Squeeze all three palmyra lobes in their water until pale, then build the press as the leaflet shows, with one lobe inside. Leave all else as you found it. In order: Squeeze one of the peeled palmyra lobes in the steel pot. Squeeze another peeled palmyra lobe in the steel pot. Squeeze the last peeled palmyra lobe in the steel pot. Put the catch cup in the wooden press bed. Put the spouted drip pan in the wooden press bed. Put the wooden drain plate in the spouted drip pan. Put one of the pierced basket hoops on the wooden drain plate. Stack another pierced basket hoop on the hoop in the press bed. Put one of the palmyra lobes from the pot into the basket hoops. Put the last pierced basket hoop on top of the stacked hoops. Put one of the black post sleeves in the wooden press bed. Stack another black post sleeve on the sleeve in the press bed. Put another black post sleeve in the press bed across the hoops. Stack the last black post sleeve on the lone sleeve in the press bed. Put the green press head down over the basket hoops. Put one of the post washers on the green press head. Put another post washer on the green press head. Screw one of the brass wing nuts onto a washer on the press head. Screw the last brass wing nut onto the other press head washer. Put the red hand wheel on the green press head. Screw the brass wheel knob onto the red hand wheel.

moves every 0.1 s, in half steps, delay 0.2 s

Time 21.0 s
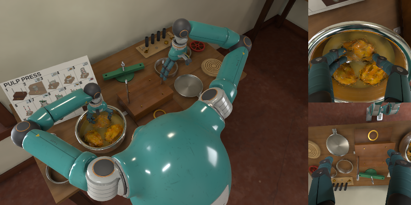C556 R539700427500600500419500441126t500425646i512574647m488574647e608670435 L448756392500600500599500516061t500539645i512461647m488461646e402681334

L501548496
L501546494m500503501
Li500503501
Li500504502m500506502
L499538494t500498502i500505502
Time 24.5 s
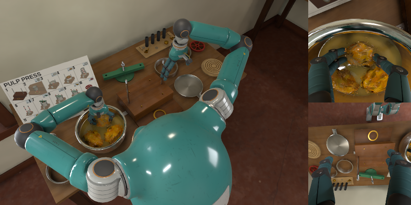C556 R540700426500600500419500441126t500425646i512574647m488574647e608670435 L449759392499600502599501511063t500540645i512459646m488460646e403683335

L499510496
L500542498t500499500
L501554496
Li500501500
L499508494m500503501
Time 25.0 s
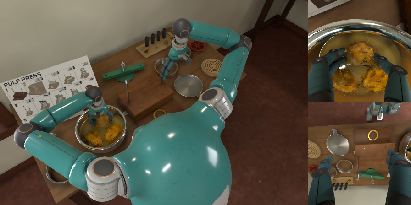C556 R539700426500600500419500441126t500425646i512574647m488574647e608670435 L449759392499600502599501511064t500541646i512460646m488460646e403684335

L499482494
L499510496i500503500e498498498
L500542498t500499500
L499552496i500501500
Li500501501
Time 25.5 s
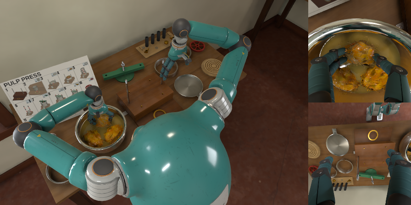C556 R539700426500600500419500441126t500425646i512574647m488574647e608670435 L449759392499600501599501511063t500541646i512461646m488461647e403682335

L499508494t500498500
L499482494
L499510496
L500542498
L501552496
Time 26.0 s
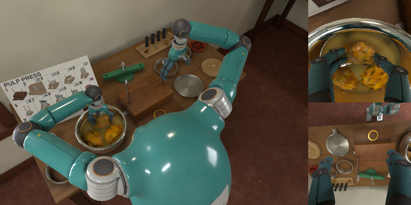C556 R539700427500600500419500441126t500425646i512574647m488574647e608670435 L448758392500600501599500511062t500540645i512461647m488462647e402682335

L501546494
L499508494
L499480494
L499508496t500498501i500503501m500504501
L500542498t500498501
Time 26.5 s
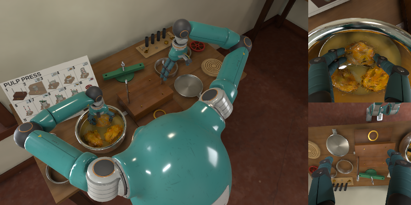C556 R539701427500600499419500441126t500425646i512574647m488574647e608670435 L449757392499600500599501511062t500540645i512460647m488461647e403682335

L501554496t500499501i500501500m500502500
hold
L499508494
L499480494
L499508496i500503501
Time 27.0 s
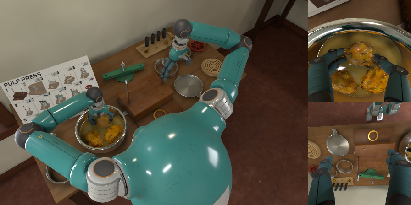C556 R539700426500600500419500441126t500425646i512574647m488574647e608670435 L449758392499600501599501511064t500541646i512459646m488461646e403683335

L500542498t500498500
L501554496i500500501
Li500501501
L499508494i500502501e498496500
L499482494
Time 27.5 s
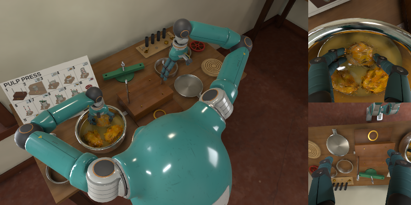C556 R540700426500600500419500441126t500425646i512574647m488574647e608670435 L449759392499600502599501511064t500541645i512459646m488460646e403684335

L499510496i500503501
L500542498t500498500m500502501
L499552496i500501500
hold
L499508494
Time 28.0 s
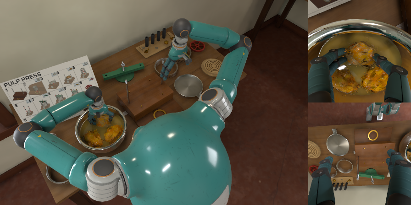C556 R539700426500600500419500441126t500425646i512574647m488574647e608670435 L449759392499600502599501511064t500540645i512460646m488460646e403683335

L499482494i500503501
L499510496i500503501
L500542498
L501552496i500501500
hold
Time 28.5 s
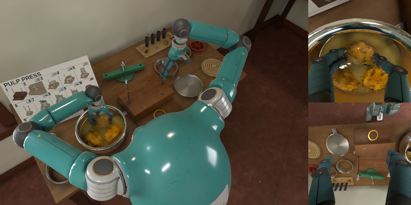C556 R539700426500600500419500441126t500425646i512574647m488574647e608670435 L448759392499600501599501511062t500540645i512461646m488461647e403683335

L499508494i500502501
L499482494
L499510496m500504501
L500542498i500502501
L501552496i500501500
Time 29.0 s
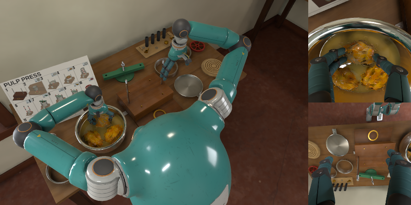C556 R539700427500600500419500441126t500425646i512574647m488574647e608670435 L448758392500600501599500511061t500540646i512461647m488462647e402683334

L501546494m500503500
L499508494i500502501
L499470494e495474497
L499452496
L500446500
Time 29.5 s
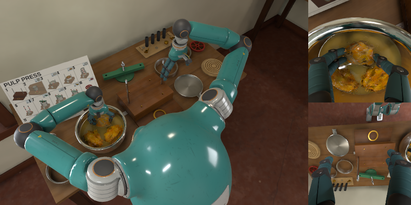C556 R539701427500600499419500441126t500425646i512574647m488574647e608670435 L449757392499600500599501511061t500540646i512461647m488462647e402682335

L502468498t500501500m500498500
Lt500502500i500499500
hold
hold
hold
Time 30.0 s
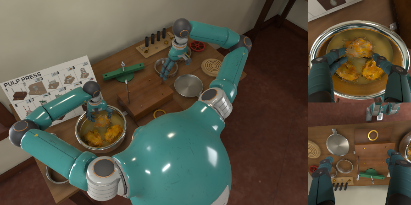C556 R539700427500600500419500441126t500425646i512574647m488574647e608670435 L448749391500600500599500511061t500540646i512461647m488462647e402677334

L502502500
hold
L500504500
L500504500
hold
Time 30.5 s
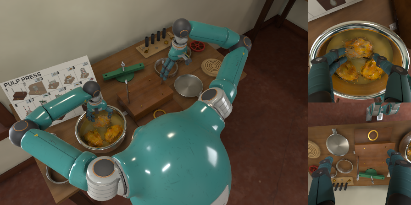C556 R539700427500600500419500441126t500425646i512574647m488574647e608670435 L449749391500600500599500511062t500540646i512461647m488462647e402677334

hold
hold
hold
hold
hold
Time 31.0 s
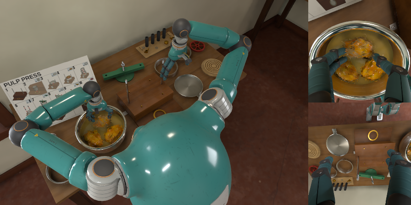C556 R539700427500600500419500441126t500425646i512574647m488574647e608670435 L449750391500600500599500511062t500540646i512461647m488462647e402677334

hold
hold
hold
hold
hold
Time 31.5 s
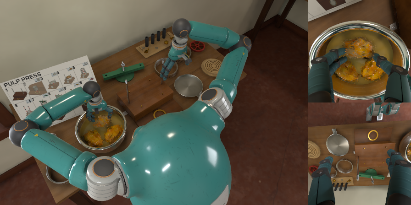C556 R539700427500600500419500441126t500425646i512574647m488574647e608670435 L449750391500600500599500511062t500540646i512461647m488462647e402677334

hold
hold
L500504500
L500522500
L500540500
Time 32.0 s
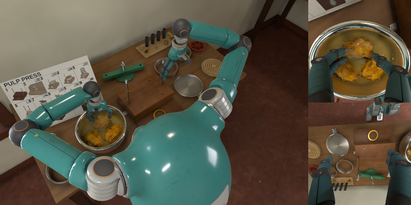C556 R539700427500600500419500441126t500425646i512574647m488574647e608670435 L449750391500600500599500511062t500540646i512461647m488462647e402677334

L500550498
L500548500
L500544500
L501548496498500500500
L501544494t500498500i500503500
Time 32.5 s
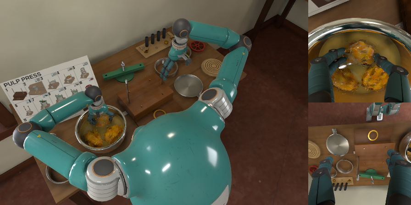C556 R539700426500600500419500441126t500425646i512574647m488574647e608670435 L449759392499600501599500511066t500542645i512459646m488459646e403683335

L499540494i500504501
Lm500504502
Lt500497501i500506502m500505502
Lt500496501
Li500507502m500506502
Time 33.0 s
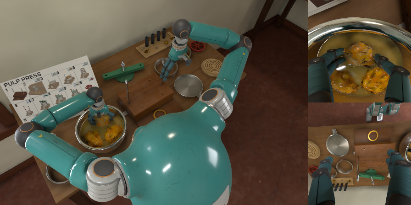C556 R539700426500600500419500441126t500425646i512574647m488574647e608670435 L449760392498600501599502511067t500542645i512458645m488458646e403683335

L499540494t500495501m500507502
L499536494i500508502
L499506494m500507502
L499480494t500494502i500509502m500508502
L499506496
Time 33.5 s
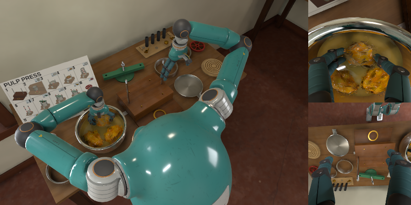C556 R539700426500600500419500441126t500425646i512574647m488574647e608670435 L449758392498600501599502511065t500542645i512459647m488459647e403683335

L500540498
L501554496t500496500i500505500m500504500
L501552494i500505500m500504500
L501516494t500495499m500505500
L501484494i500506500m500505500
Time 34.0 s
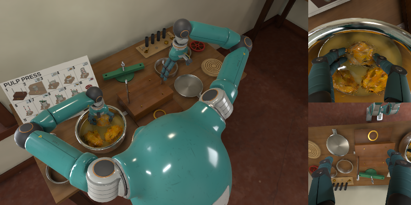C556 R540700426500600500419500441126t500425646i512574647m488574647e608670435 L449759392498600502599502511063t500540646i512461647m488461647e403683335

L499508496
L500542498
L501554496i500503500m500502500
L501552494t500497500
L499514494m500503501e500500498
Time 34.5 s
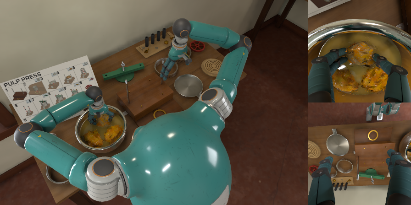C556 R539700426500600500419500441126t500425646i512574647m488574647e608670435 L449759392498600502599501511060t500539645i512462646m488461646e403684335

L499482492t500498501i500505501m500504501e495482497
L499506496e497500496
L500542498e502522500
L501554496t500499500i500502500m500500501
L501552494m500500501
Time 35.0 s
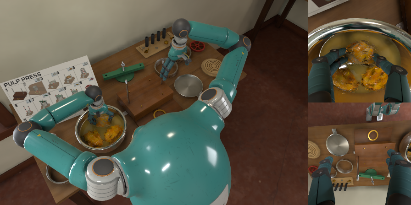C556 R539700426500600500419500441126t500425646i512574647m488574647e608670435 L449758392499600501599501511060t500539646i512462647m488462646e403682335

L499514494
L499482492t500499501
L499506494m500502501
L500540498i500503501
L502554498m500500499
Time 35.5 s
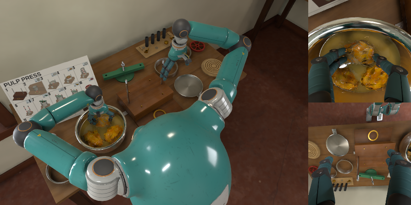C556 R539700427500600500419500441126t500425646i512574647m488574647e608670435 L449758392499600500599501511060t500539646i512462647m488462647e403682335

L501550494i500502501m500501500
L499514492t500499501
L499482492
L499506496m500503502
L500540498
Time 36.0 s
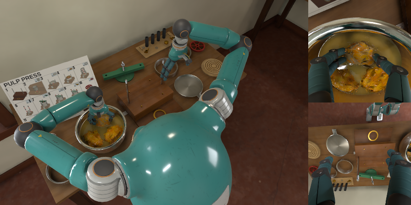C556 R539701427500600499419500441126t500425646i512574647m488574647e608670435 L449757392499600500599501511062t500540646i512462647m488461646e403682335

L501552496m500501500
L501550494t500498500
L501514494i500503501
L501482492
L499506494m500503501
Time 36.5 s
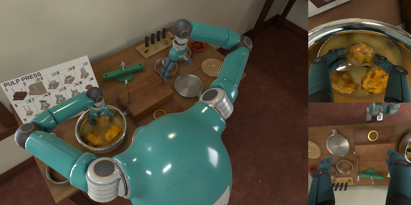C556 R539700426500600500419500441126t500425646i512574647m488574647e608670435 L449759392498600501599501511064t500541646i512460646m488459646e403683335

L500540498t500498500m500502501
L501552496m500501501
L501550494
L499512494e498498498
L499480492i500505501
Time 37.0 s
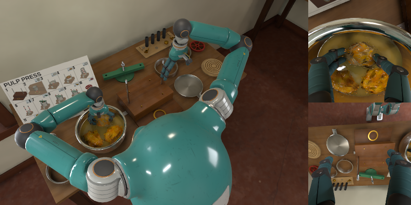C556 R540700426500600500419500441126t500425646i512574647m488574647e608670435 L449760392498600502599502511065t500541645i512459646m488459646e403684335

L499506496
L500540498m500502500
L501552496m500501500
L501550494
L501512494m500503501
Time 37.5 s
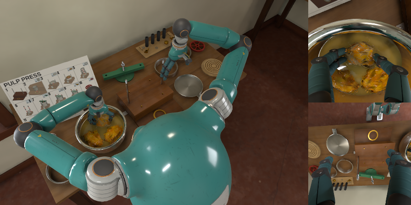C556 R539700426500600500419500441126t500425646i512574647m488574647e608670435 L449759392499600502599501511064t500541645i512460646m488459646e403683335

L499480492
L499506494m500504501
L500540498
L502552498t500498500m500501500
L501550494
